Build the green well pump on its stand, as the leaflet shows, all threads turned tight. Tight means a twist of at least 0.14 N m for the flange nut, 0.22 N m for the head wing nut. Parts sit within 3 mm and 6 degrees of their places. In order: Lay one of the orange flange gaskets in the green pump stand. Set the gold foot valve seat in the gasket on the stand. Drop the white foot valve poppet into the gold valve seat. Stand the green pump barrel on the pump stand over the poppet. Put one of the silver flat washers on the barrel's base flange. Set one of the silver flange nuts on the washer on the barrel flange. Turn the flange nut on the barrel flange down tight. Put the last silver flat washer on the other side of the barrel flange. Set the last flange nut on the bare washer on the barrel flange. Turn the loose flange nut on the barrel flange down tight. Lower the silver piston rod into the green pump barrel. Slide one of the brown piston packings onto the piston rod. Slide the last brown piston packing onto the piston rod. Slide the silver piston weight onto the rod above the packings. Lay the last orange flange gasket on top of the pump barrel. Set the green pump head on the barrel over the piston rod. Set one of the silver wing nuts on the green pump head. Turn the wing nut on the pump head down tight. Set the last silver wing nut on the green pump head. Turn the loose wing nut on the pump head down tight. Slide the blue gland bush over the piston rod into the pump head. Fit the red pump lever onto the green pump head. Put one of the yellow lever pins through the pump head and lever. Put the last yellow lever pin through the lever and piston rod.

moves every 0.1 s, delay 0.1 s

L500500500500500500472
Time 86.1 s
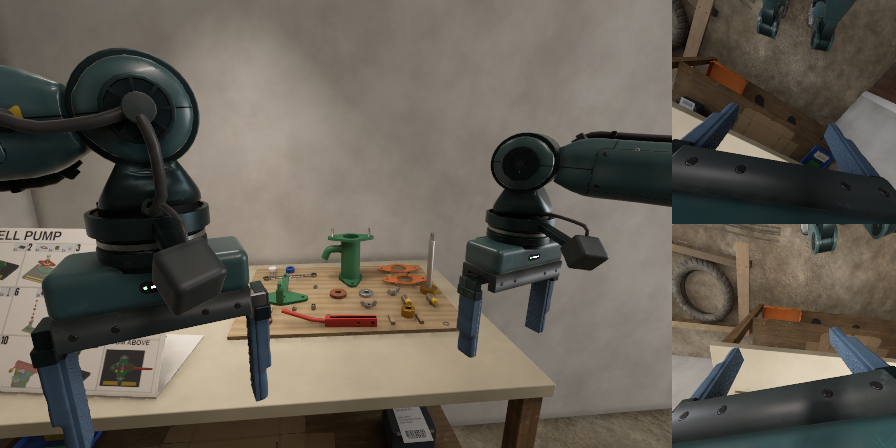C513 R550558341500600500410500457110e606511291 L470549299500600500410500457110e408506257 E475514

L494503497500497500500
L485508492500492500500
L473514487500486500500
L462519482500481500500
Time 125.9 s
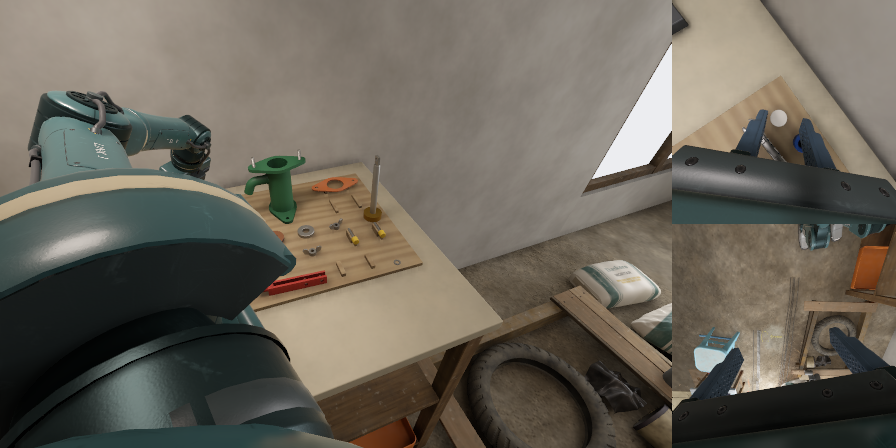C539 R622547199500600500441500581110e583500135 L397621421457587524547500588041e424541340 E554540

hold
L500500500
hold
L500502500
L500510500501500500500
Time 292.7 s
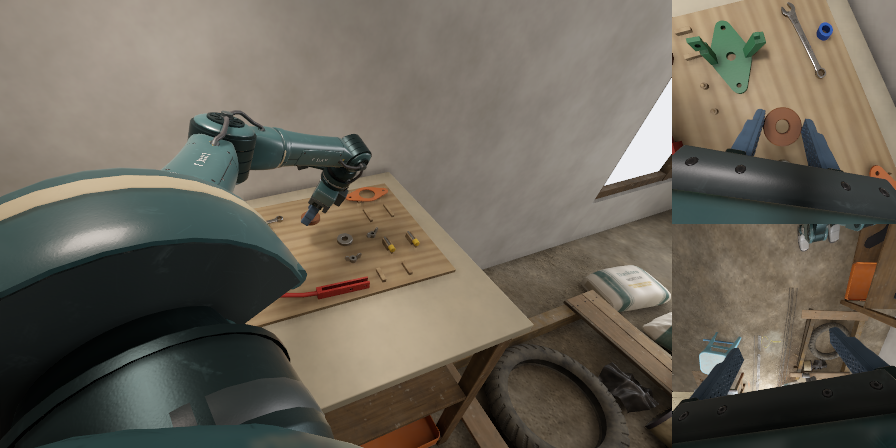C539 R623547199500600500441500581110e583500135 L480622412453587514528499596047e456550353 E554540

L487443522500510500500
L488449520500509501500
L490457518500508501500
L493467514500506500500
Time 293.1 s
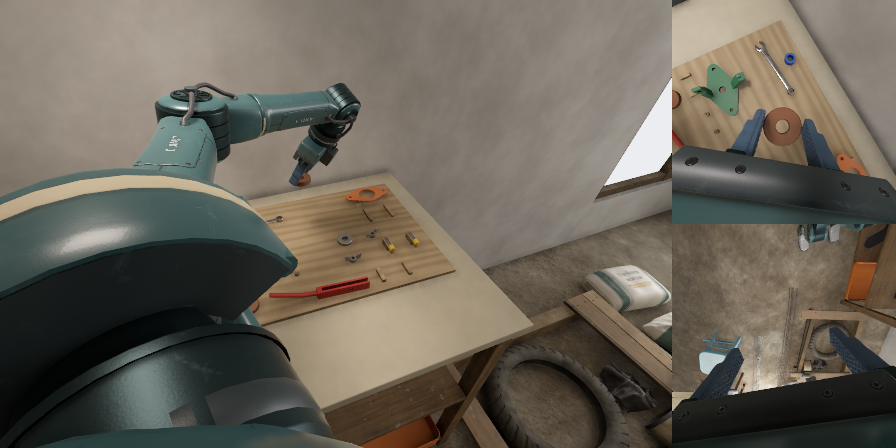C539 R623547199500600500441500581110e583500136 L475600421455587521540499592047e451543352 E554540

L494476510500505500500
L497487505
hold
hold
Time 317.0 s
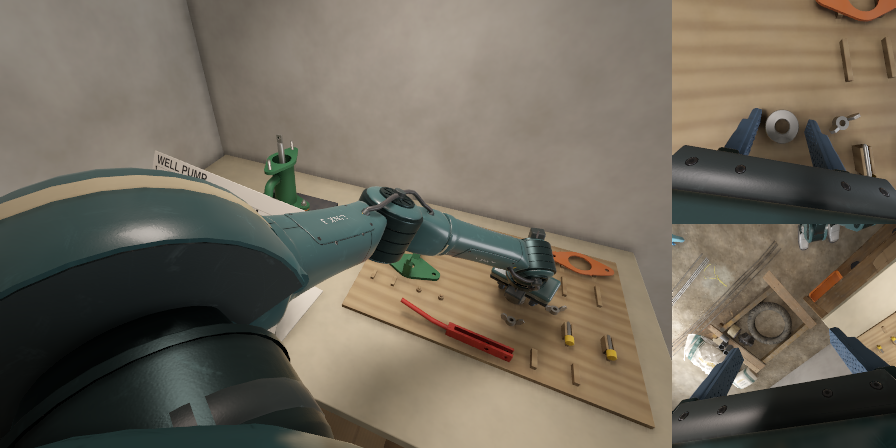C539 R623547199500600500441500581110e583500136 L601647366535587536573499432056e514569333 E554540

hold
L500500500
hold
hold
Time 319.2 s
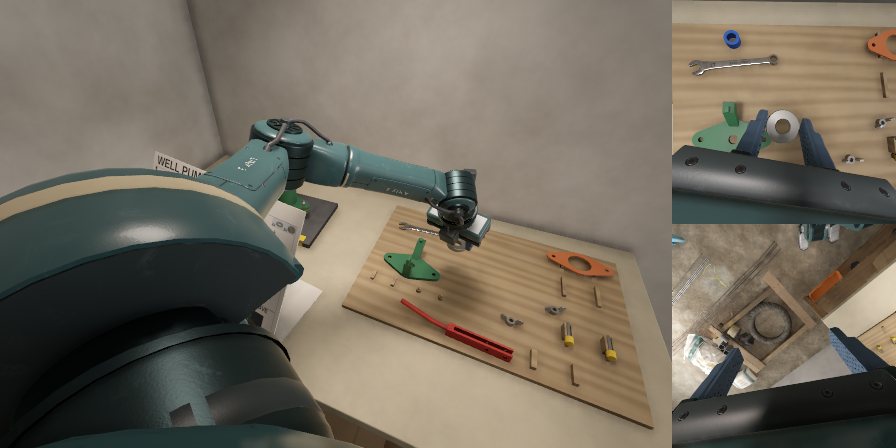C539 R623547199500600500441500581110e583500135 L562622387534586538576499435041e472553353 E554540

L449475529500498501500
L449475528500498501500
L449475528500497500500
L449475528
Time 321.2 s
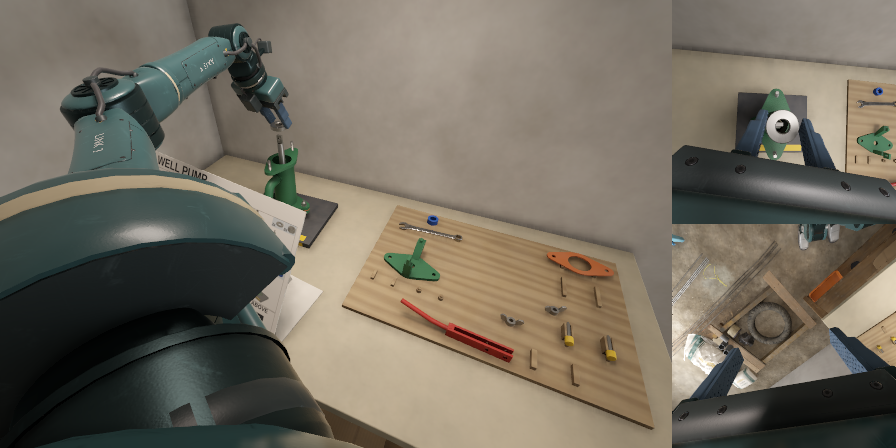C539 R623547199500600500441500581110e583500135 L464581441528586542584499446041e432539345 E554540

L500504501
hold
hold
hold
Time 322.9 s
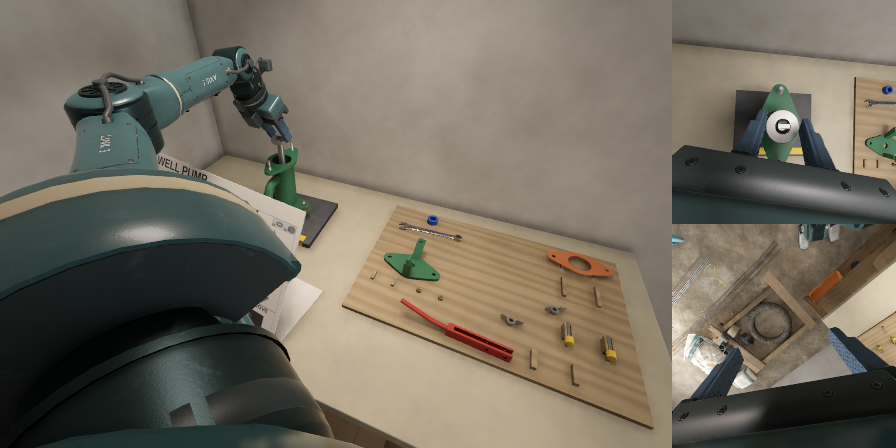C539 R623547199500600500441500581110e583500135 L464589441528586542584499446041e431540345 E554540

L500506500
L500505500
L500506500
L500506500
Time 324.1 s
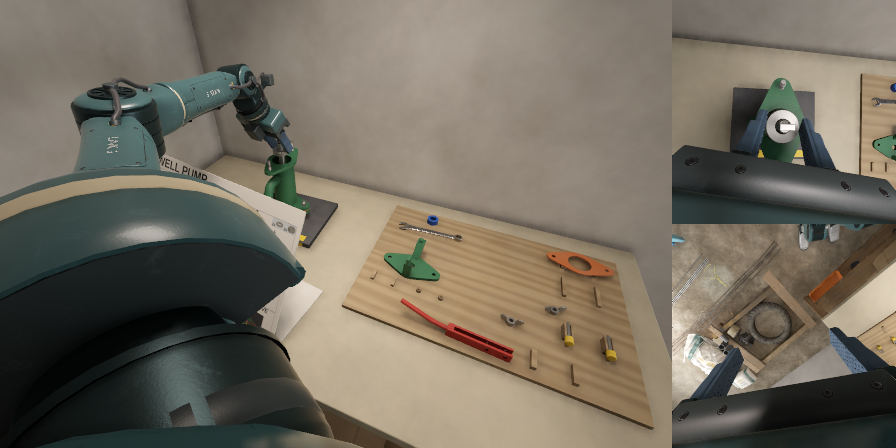C539 R623547199500600500441500581110e583500135 L464597441528586542584499446041e432541345 E554540

L500506500
L500506500
L500505500
L500505500
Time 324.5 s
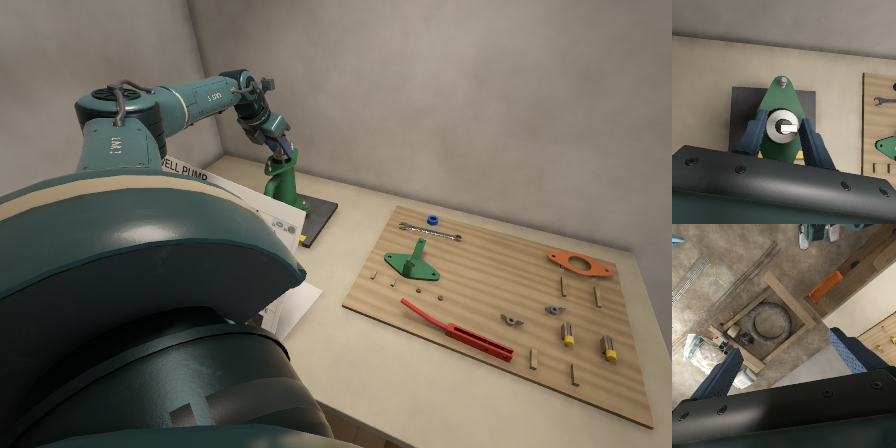C539 R623547199500600500441500581110e583500135 L464599441528586542584499446041e433542345 E554540

L500505500
L499505500
L499504500
hold
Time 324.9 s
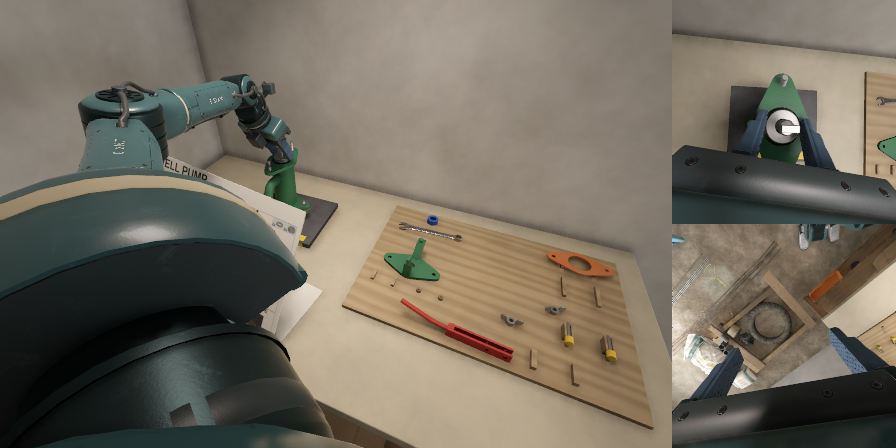C539 R623547199500600500441500581110e583500135 L464602441528586542584499446041e433542345 E554540

hold
L500500500500500500510
L500500500500500500509
hold
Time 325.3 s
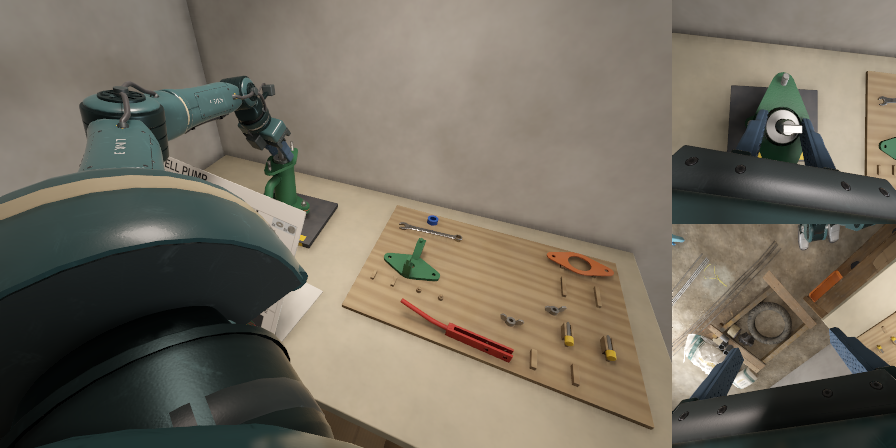C539 R623547199500600500441500581110e583500136 L464602442528586542584499446046e433542346 E554540

hold
hold
hold
L500491500
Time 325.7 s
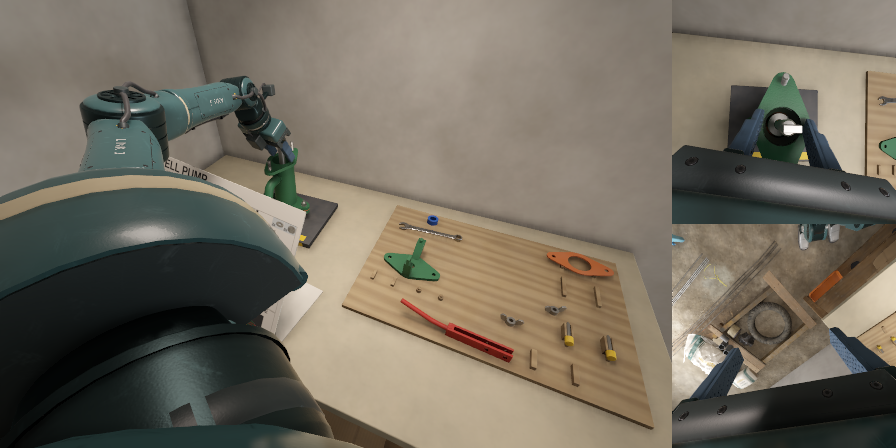C539 R623547199500600500441500581110e583500136 L464602442528586542584499446050e433542346 E554540

L500481500
L500470500
L500464500500500501532
L500463500
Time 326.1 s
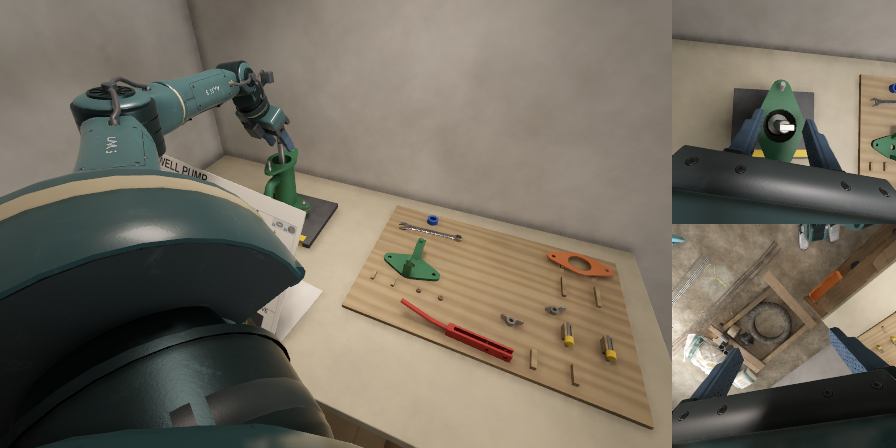C539 R623547199500600500441500581110e583500136 L464591442528586542584499446051e432540345 E554540

L500466500500500500500
L500473500
L500480500
L501490500
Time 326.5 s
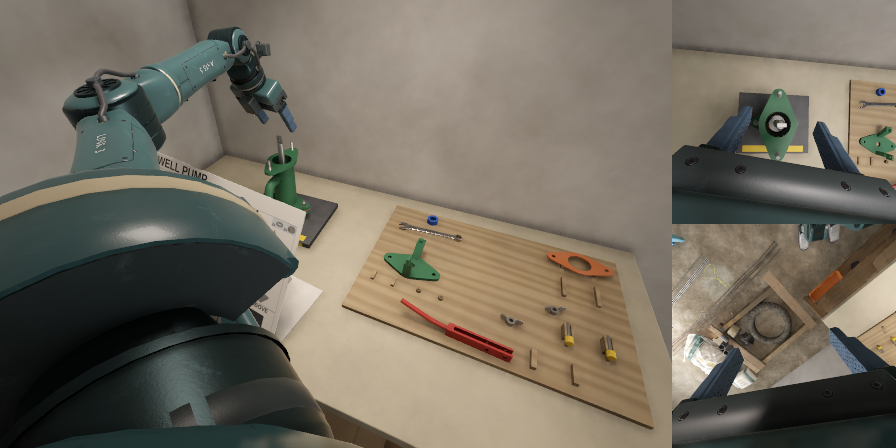C539 R623547199500600500441500581110e583500136 L463579441528586542584499446082e432539345 E554540

L500497500
hold
L500500500
B500500499
B501499491
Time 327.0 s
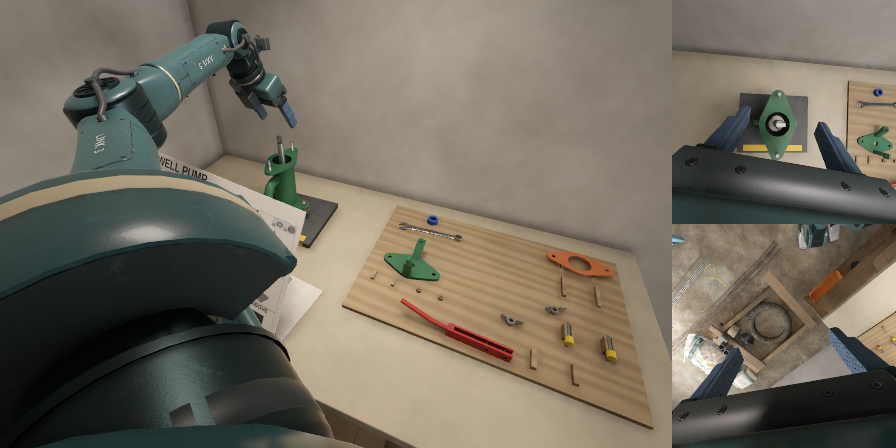C539 R623547199500600500441500581110e583500136 L464578441528586542584499446082e432539345 E554540

B504496477
B506493460
B508490445
B510488435
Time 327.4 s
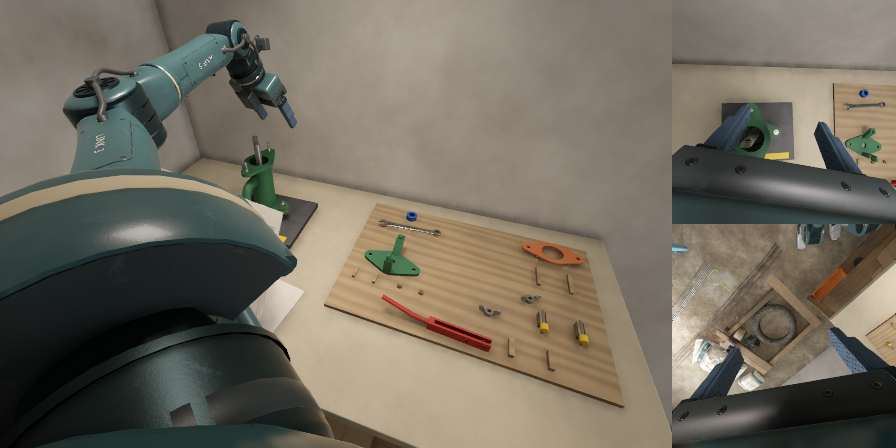C540 R623547199500600500441500581110e583500135 L464578441528586542584499446082e432539345 E554540

B511487430
B510487430
B509488433
B508490443
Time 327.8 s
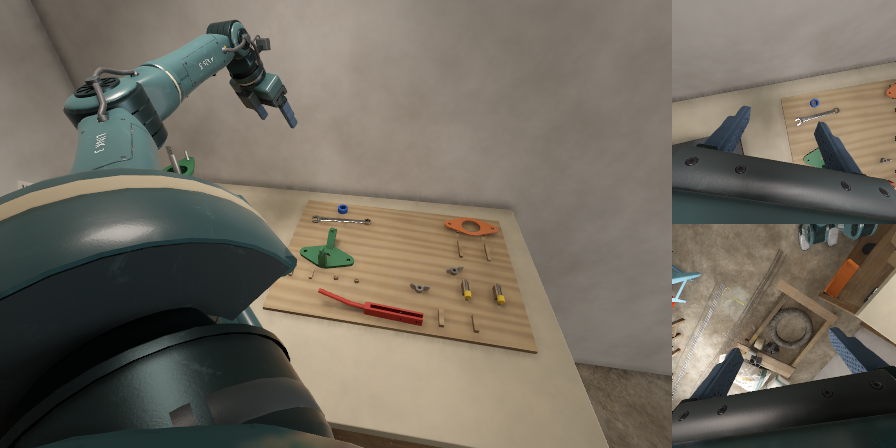C539 R622547199500600500441500581110e583500135 L464578441528586542584499446082e432539345 E554540

B507492456
B505494471
B502498486
B502499488
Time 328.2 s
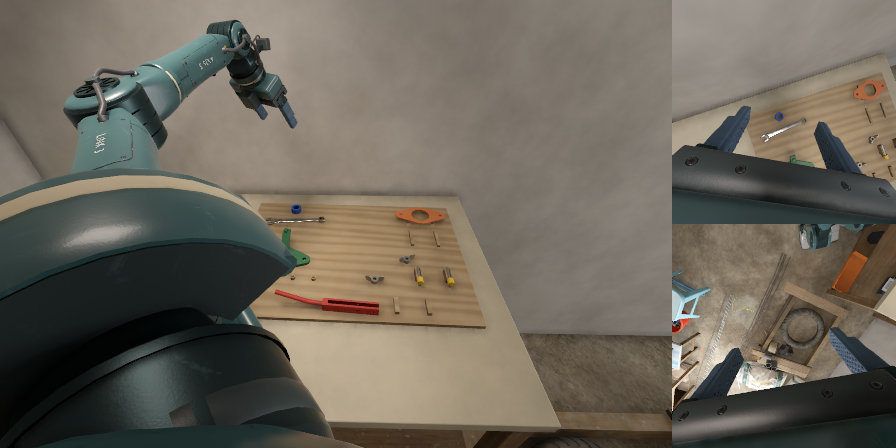C539 R622548199500600500441500581110e583500136 L463578441527586542584500446082e432539345 E554540

B505498477
B509495460
B512493445
B514492435
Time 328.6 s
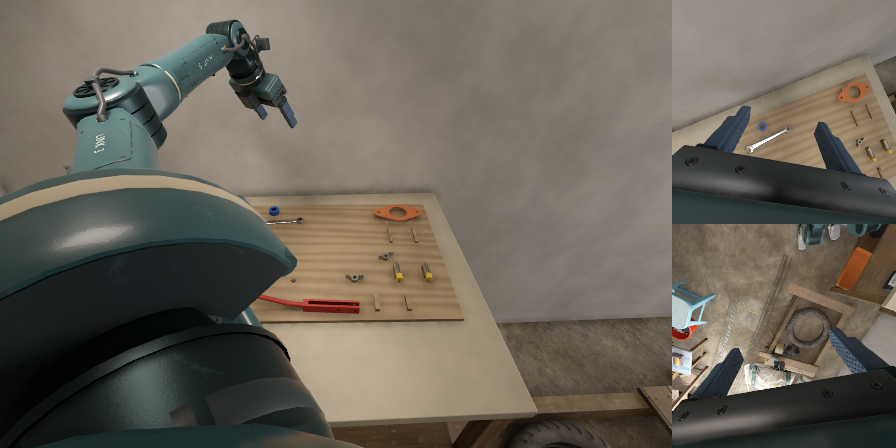C539 R623547199501600500441500581110e583500135 L464578441528586542584499446082e432539345 E554540

B515492430
B514492430
B513493436
B511494446
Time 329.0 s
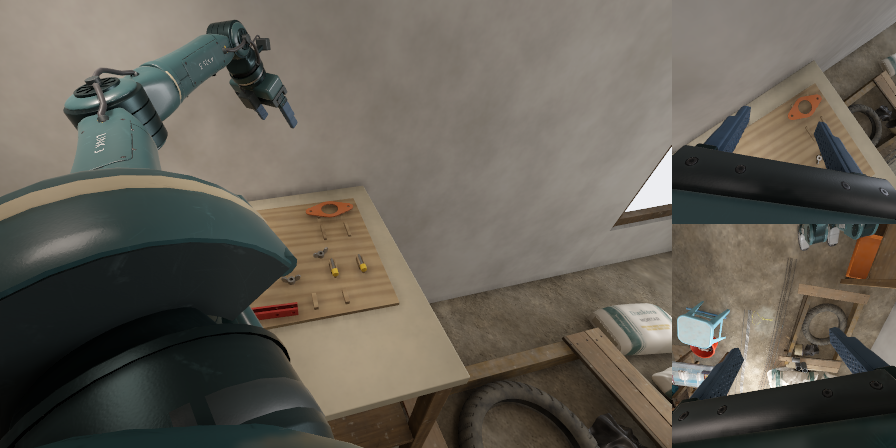C539 R622547199500600500441500581110e583500135 L464578441528586542584499446082e432539345 E554540

B509496460
B505497478
hold
hold
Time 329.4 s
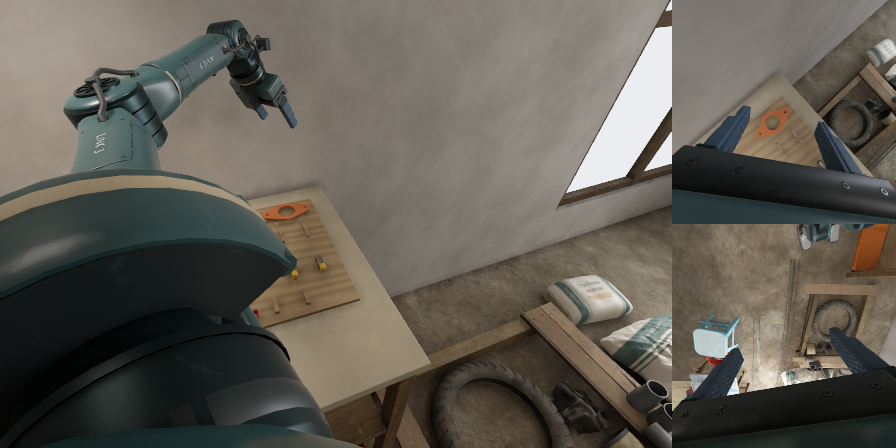C539 R622547199500600500441500581110e583500135 L463578441527586542584499446082e432539345 E554540

hold
hold
hold
hold
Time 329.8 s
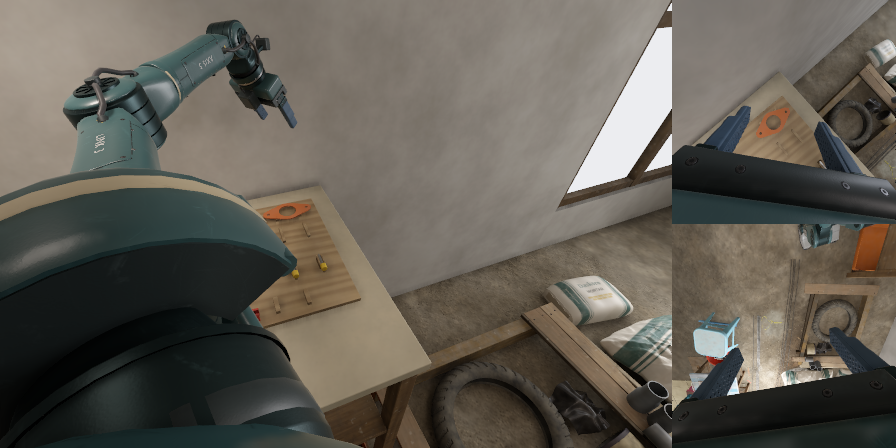C539 R623547199500600500441500581110e583500136 L463578441528586542584499446082e432539345 E554540

hold
hold
R500503500 L500503500
R500508500e500508500 L500507500e500508500
R500514500e500514500 L500513500e500515500
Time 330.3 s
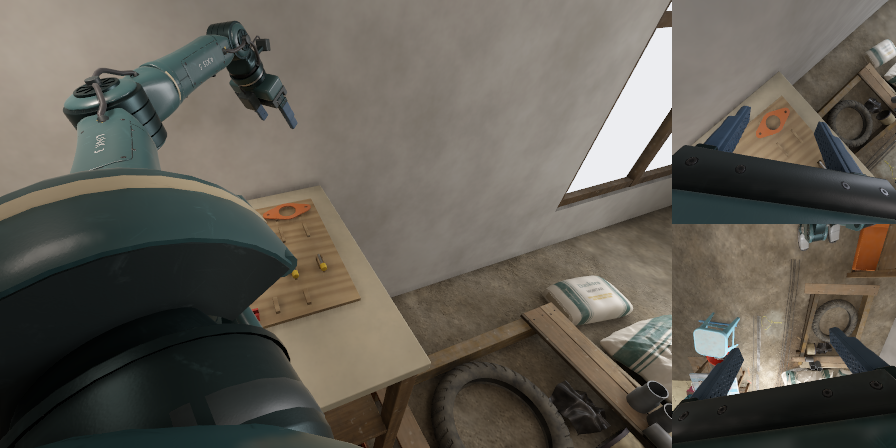C539 R622548199500600500441500581110e583500135 L464578441528586542584499446082e432539345 E554540

R500518500e500519500 L500519500e500519500
R500523500e500521500 L500524500e500520500
R500527500e501524499 L500526500e499522500
R500524500e501523500 L500524500e500522500
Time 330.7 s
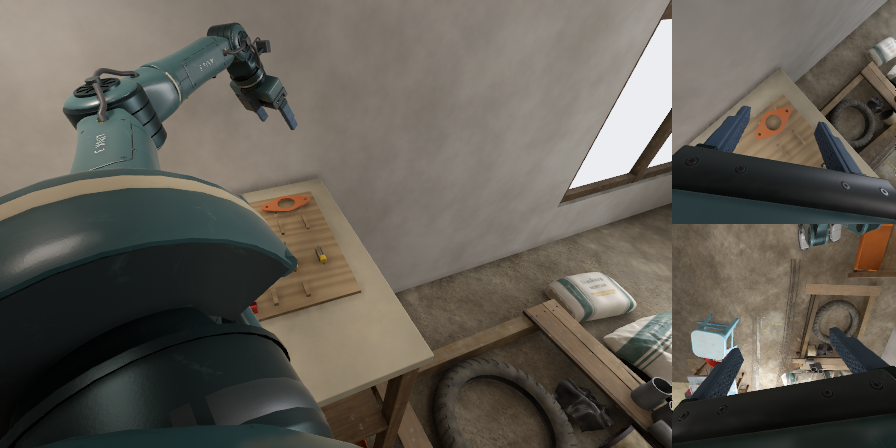C539 R622549199500600500441500581110e583501135 L464579441528586542584499446082e432539345 E554540

R500521500e500522500 L500522500e500521500
R500520500e500521500 L500520500e500521500
R500521500e500521500 L500521500e500521500
R500520500e500520500 L500521500e500521500
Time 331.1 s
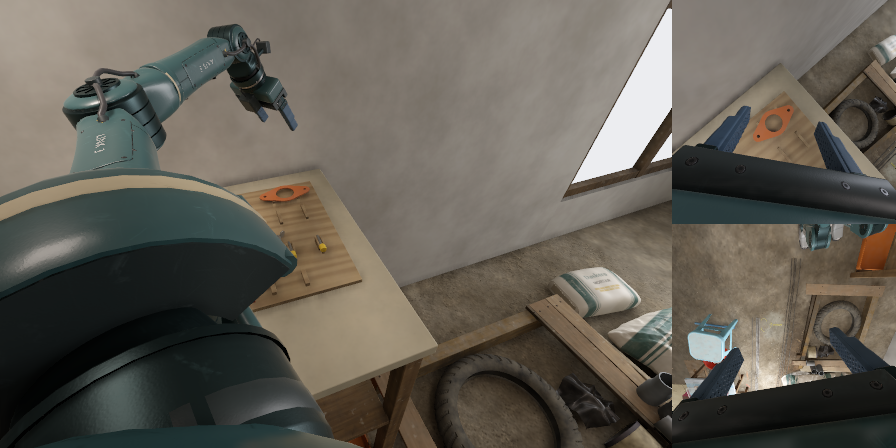C539 R622549199500600500441500581110e584501135 L464580441528586542584499446082e432539345 E554540

R500520500e500520500 L500519500e500521500
R500520500e500520500 L500520500e500520500
R500520500e500520500 L500520500e500520500
R500520500e500520500 L500520500e500520500
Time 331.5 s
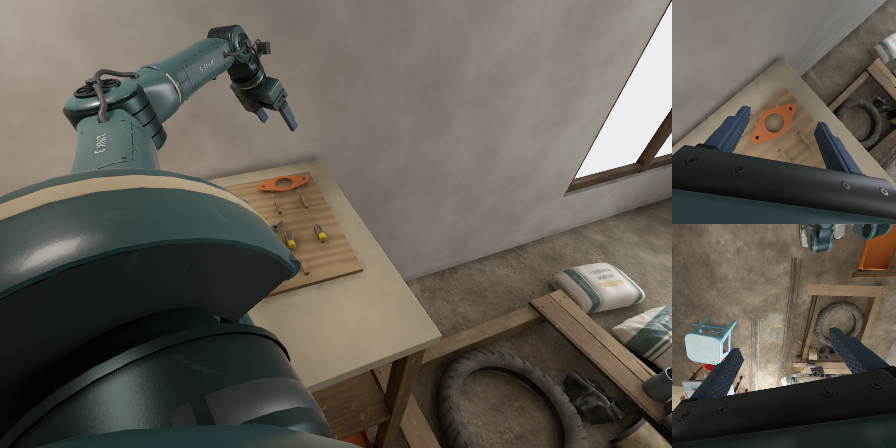C539 R622549199500600500441500581110e584501135 L464580441528586542584499446082e432539345 E554540

R500519500e500520501 L500520500e500520500
R500520500e500521500 L500520500e500520500
R500520500e500521500 L500520500e500521500
R500521500e500521500 L500521500e500521500
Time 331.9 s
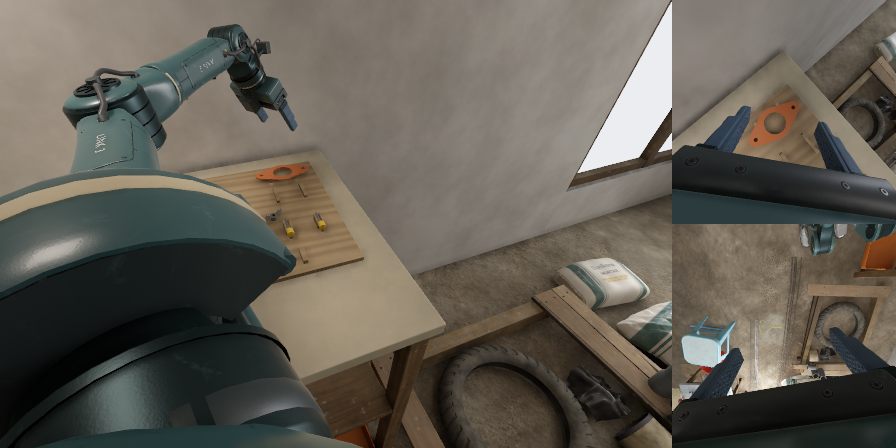C539 R622549199500600500441500581110e584501135 L464580441528586542584499446082e432539345 E554540

R500521500e500521500 L500521500e500521500
R500522500e500521500 L500521500e500522500
R500519500e500520501 L500519500e500521500
R500513500e499517501 L500514500e501520500
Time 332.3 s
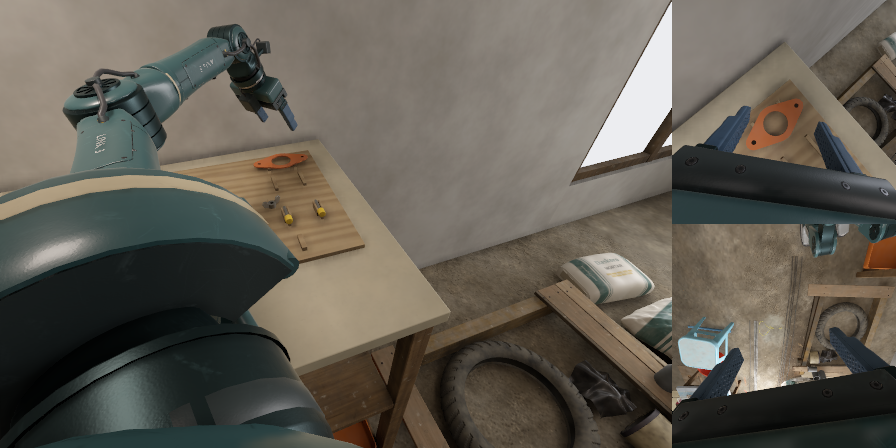C539 R622549199500600500441500581110e583501135 L463580441528586542584499446082e432539345 E554540

R500506500e499510501 L500507500e500512500
hold
R500501500
hold
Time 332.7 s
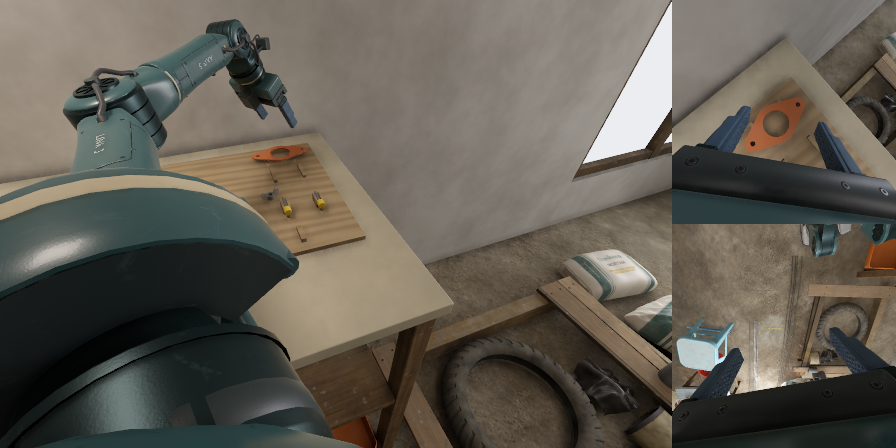C539 R623547199501600500441500581110e583500136 L464578441528586542584499446082e432539345 E554540

hold
hold
L500513501501509499500
L500526501502517498500
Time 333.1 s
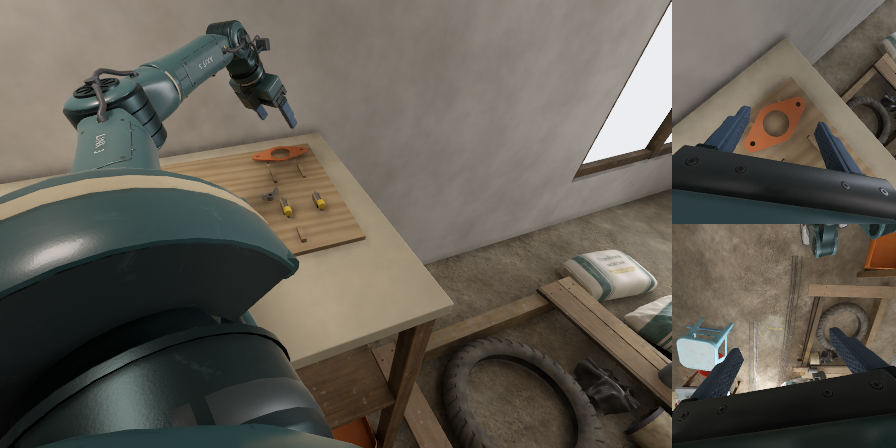C539 R622547199500600500441500581110e583500136 L464580442530586541582499442082e432539345 E554540

L499530502503520498500
L498526501503518498500
L499516500502511498500
hold
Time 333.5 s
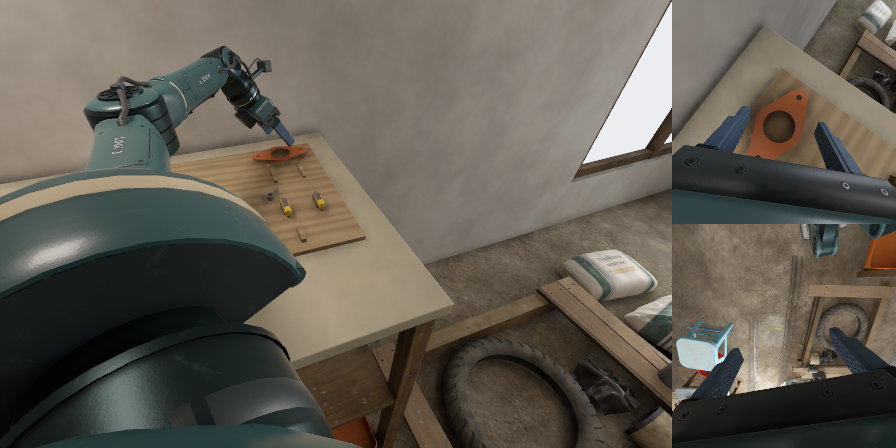C539 R622547199500600500441500581110e583500135 L463590442542583536566499425082e436542347 E554540

hold
hold
L500510500500500501500
L500519500
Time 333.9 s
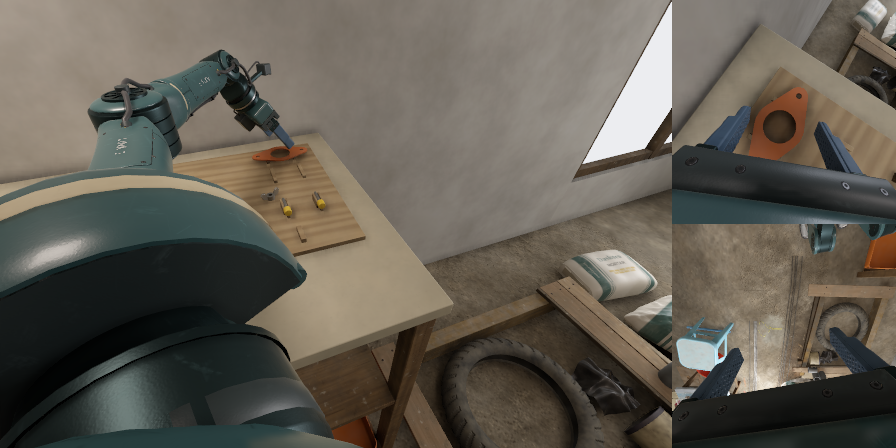C539 R622547199500600500441500581110e583500136 L463592442542583536566500425082e436542347 E554540

L500522500
L500518500
L500511500
hold
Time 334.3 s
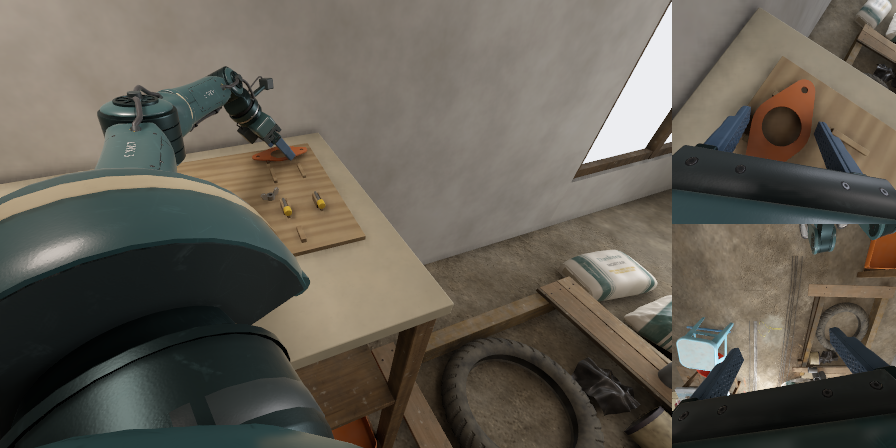C539 R622547199500600500441500581110e583500135 L463599442542584536566500425082e437544347 E554540

hold
L500500500499500500489
hold
L500500500500500500500
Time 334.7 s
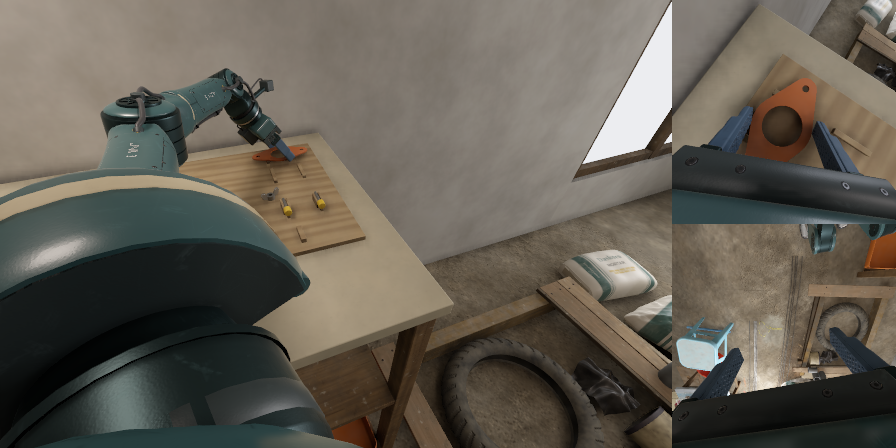C539 R622547199500600500441500581110e583500135 L463599442542584535566499425073e438545348 E554540

L500500500
hold
hold
L500489500
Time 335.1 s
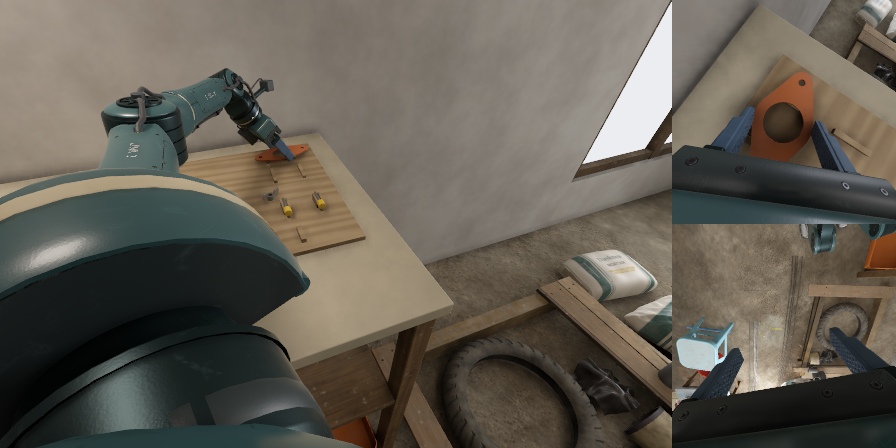C539 R622547199500600500441500581110e583500135 L463599442542584536566499425073e437545348 E554540

L502478499500499500500
L512473495500494500500
L525474490500488500500
L536473485500482500500
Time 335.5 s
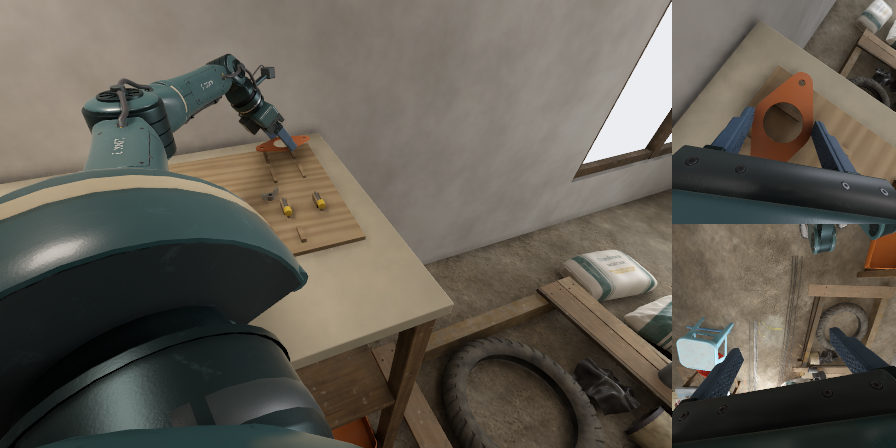C539 R622547199500600500441500581110e583500135 L468590440538584539572500430073e432541345 E554540

L543472481500478500500
L546471480500477499500
L547471480500476499500
L545472480500477500500
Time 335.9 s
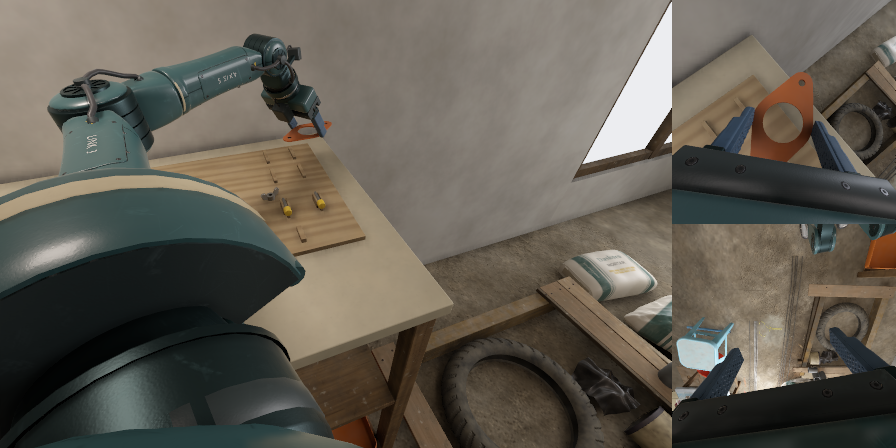C539 R622548199500600500441500581110e583500136 L486577432524584549590499456073e430539344 E554540

L545472480500477500500
L541473482500478499500
Re500501500 L535477484500481499500e531498513
L527483487500486500500
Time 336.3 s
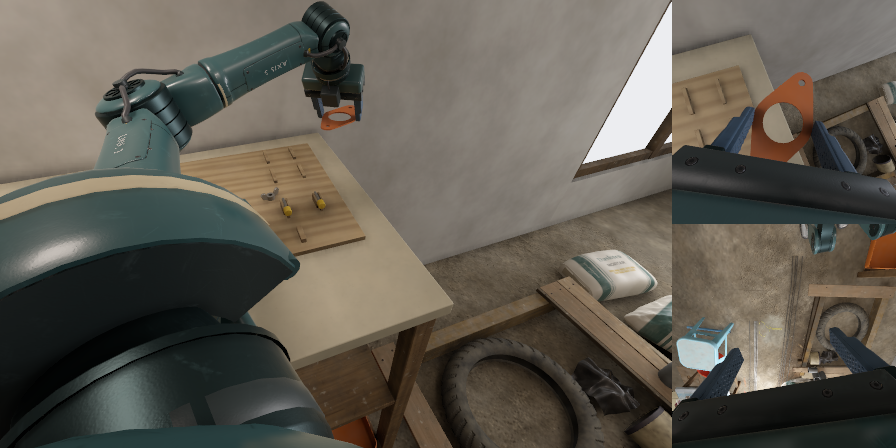C539 R622547199500600500441500581110e583500135 L504566424509584554599499486073e441540350 E554540

L520487490500490500500
L511494494500494500500
L504498498
hold
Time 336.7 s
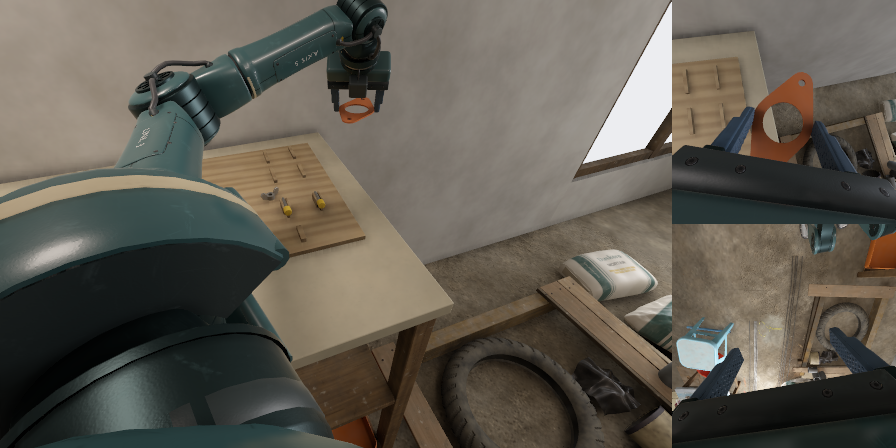C539 R622547199500600500441500581110e583500135 L509563421503584555600499496073e447539352 E554540

hold
R500499500 L500499500
R500495500e500494500 L500495500e501494500
R500488500e500487500 L500488500e501487500
R500481500e500480500 L500481500e501481500
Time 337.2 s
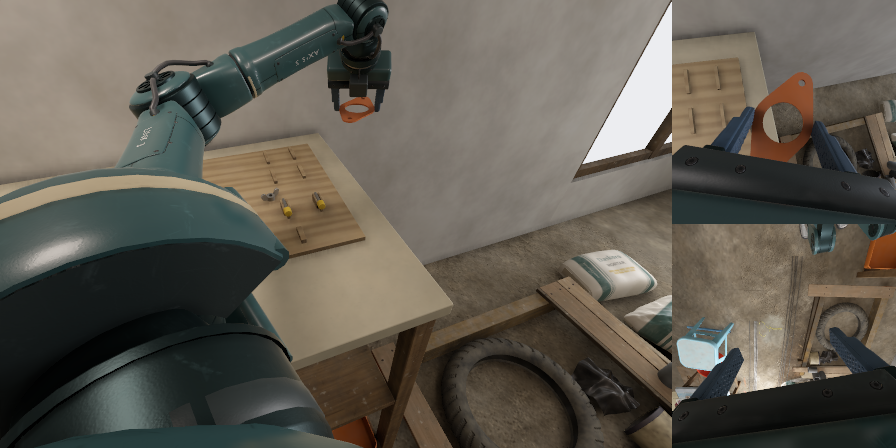C539 R622547199500600500441500581110e583500135 L509562421503584555600499495073e447539352 E554540

R500476500e499477501 L500476500e501478500
R500473500e499476501 L500474500e502477501
R500475500e499478501 L500475500e502478500
R500479500e500480500 L500479500e501480500
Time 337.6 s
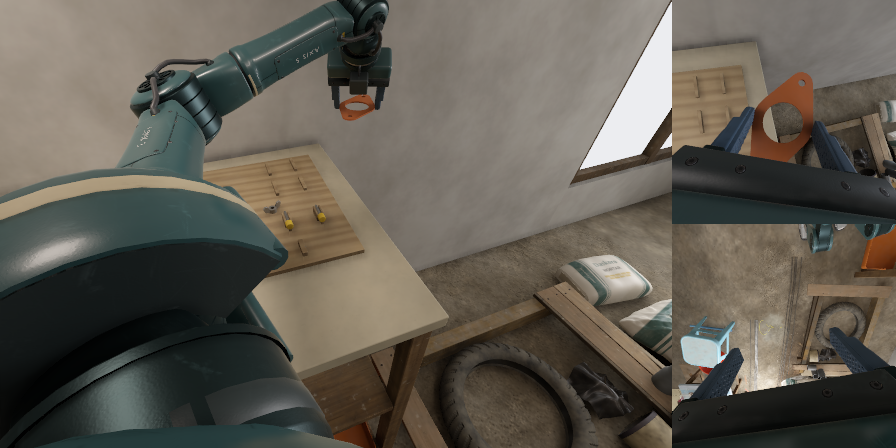C539 R622545199500600500441500581110e583499136 L509561421503584554600499495073e448538352 E554540

R500481500e500480500 L500480500e500480500
R500480500e500479500 L500480500e500479500
R500480500e500479500 L500480500e500479500
R500481500e501480500 L500481500e500480500
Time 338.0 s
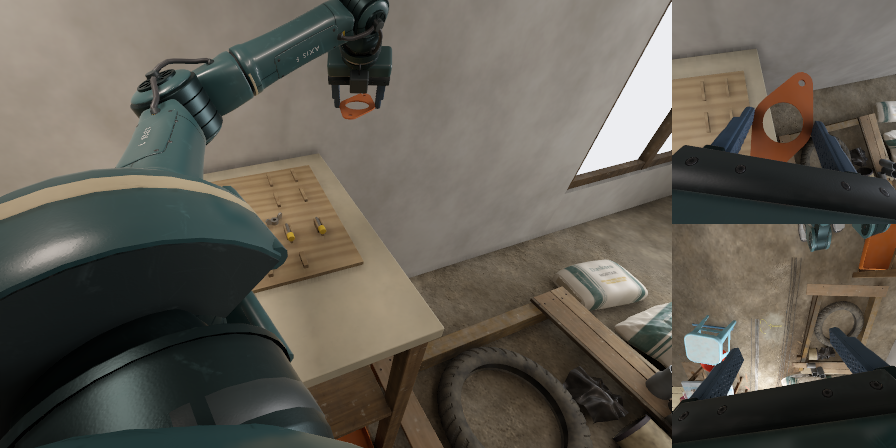C539 R622545199500600500441500581110e583499136 L509561421503584555600499495073e448538352 E554540

R500480500e501480500 L500480500e500479500
R500479500e500479500 L500479500e500478500
R500479500e500479500 L500479500e500479500
R500483500e501481499 L500483500e499480500
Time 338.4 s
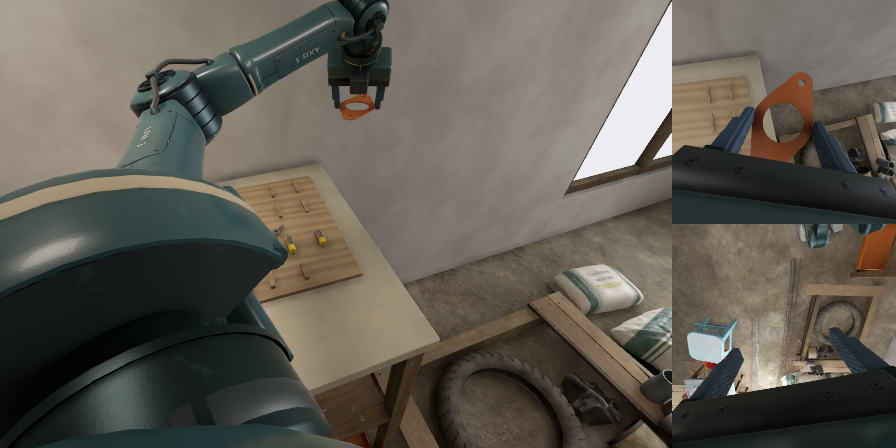C539 R622546199500600500441500581110e583499136 L509561421503584555600499495073e448539352 E554540

R500491500e501487499 L500491500e499485500
L500497500
R500500500
hold
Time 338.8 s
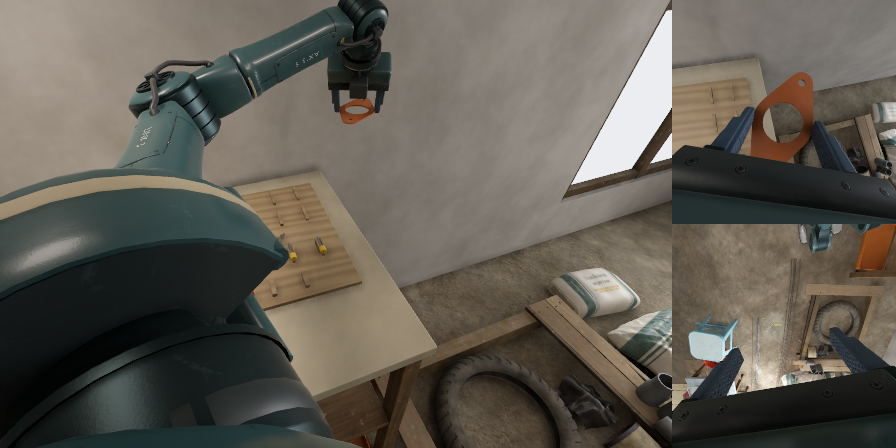C539 R622548199500600500441500581110e583500135 L509563421503584555600499495073e447539352 E554540

hold
hold
B498501503
B492504514
B483508530
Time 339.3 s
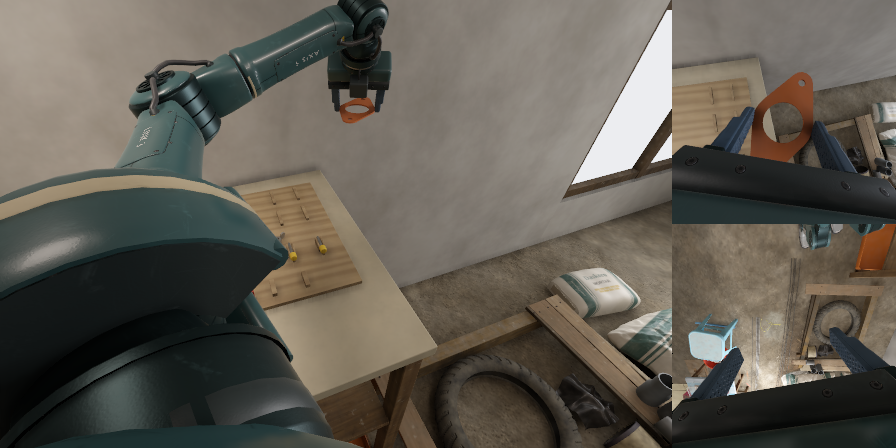C539 R622547199500600500441500581110e583500136 L509563421503584555600499495073e445539351 E554540

B473512546
B466515559
B461517567
B458518571
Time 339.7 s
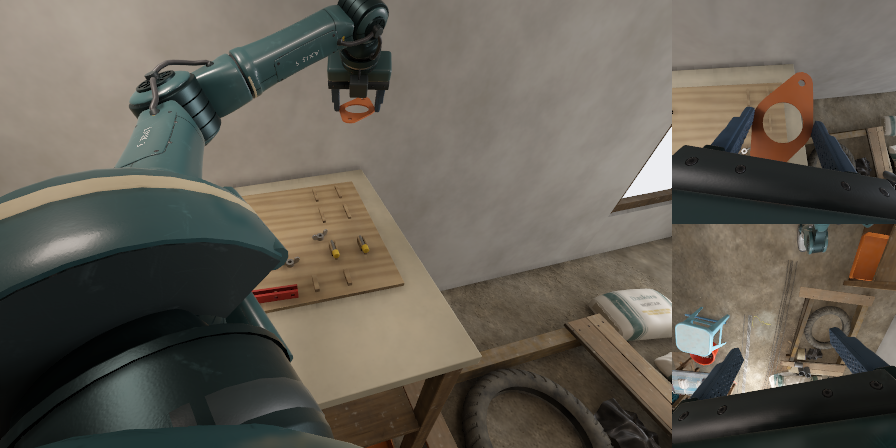C539 R622547199500600500441500581110e583500138 L509563421503584555600499496073e442539350 E554540

B459518570
B463516565
B468513555
B475510543
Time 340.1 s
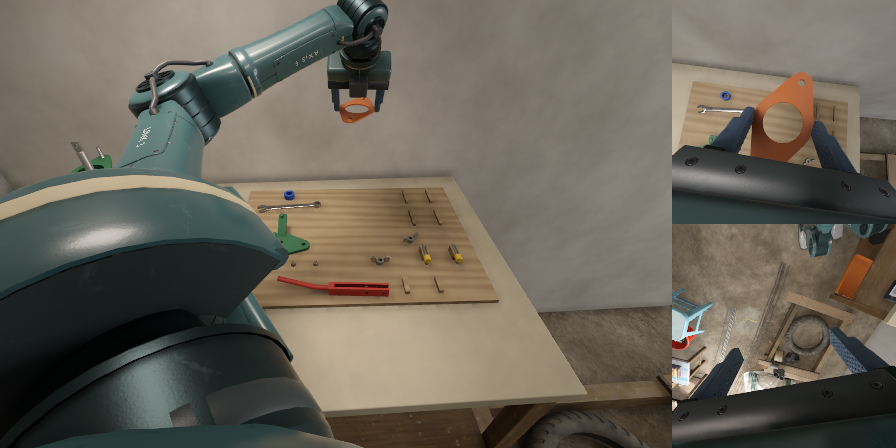C540 R623547199501600500441501581110e584500137 L509563421504584554600499495073e444539350 E554540

B484507528
B494504513
B496505510
B491511521
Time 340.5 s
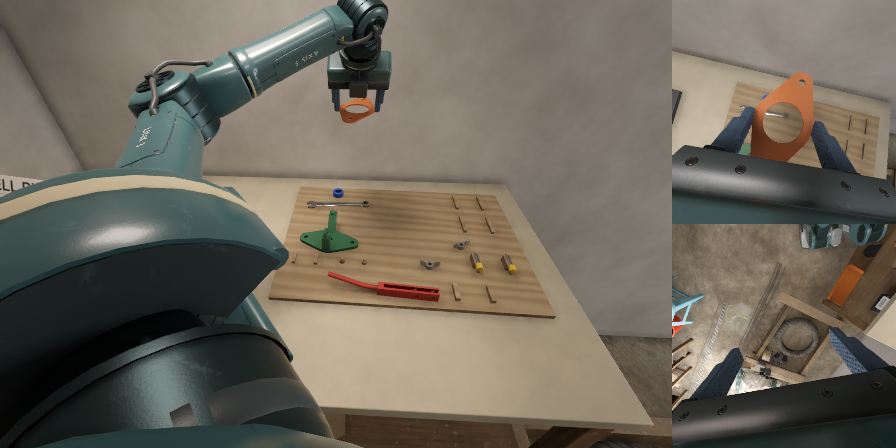C539 R623547199501600500441500581110e583500136 L509563421504584555600499495073e447539352 E554540

B483519537
B476525550
B472530559
B470532564
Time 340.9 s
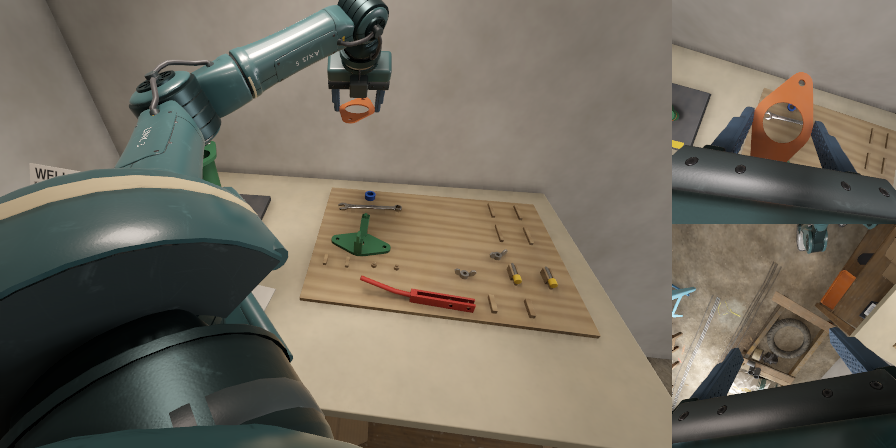C540 R623547199500600500441500581110e583500138 L509563421503584555600499496073e442539351 E554540

B469532565
B470530562
B474527555
B479522544
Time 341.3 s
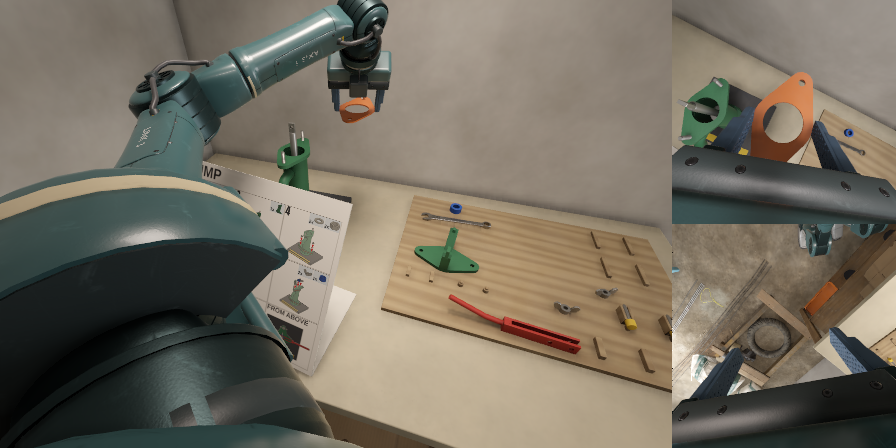C540 R623547199500600500441500581110e583500138 L509563421503584554600499495073e443539351 E554540

B486515530
B493507516
hold
hold
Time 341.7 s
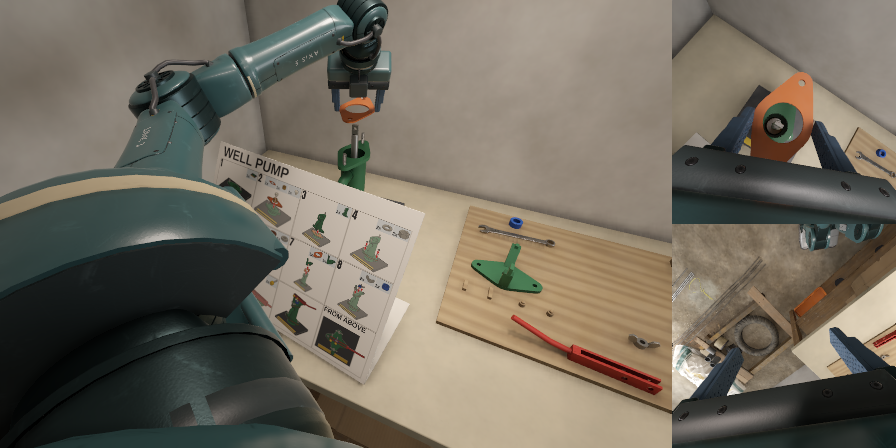C539 R623547199501600500441501581110e584500135 L509563421504584554600499495073e448539351 E554540

hold
hold
hold
hold
